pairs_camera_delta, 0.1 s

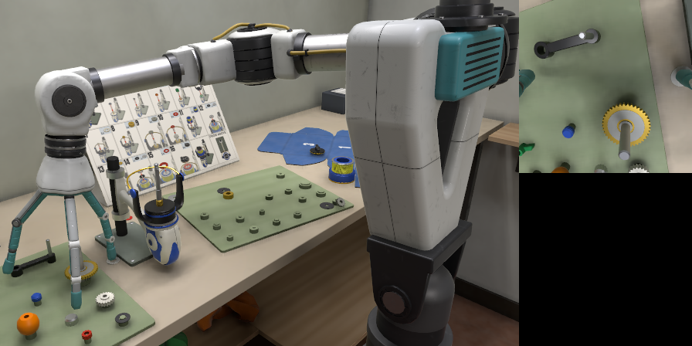R -321 167 766, -10 97 24, 100 9 2, 175, tips 0 -96 200, 83 48 200, -83 48 200. Camera 486, 1 -92 -39

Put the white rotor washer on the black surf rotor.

position x=+1 y=+4 z=+2 rotation rx=+0.0 ry=+0.0 rz=-0.1 index index_x=+0 index_y=+0 index_z=-1 middle middle_x=+0 middle_y=+0 middle_z=+0
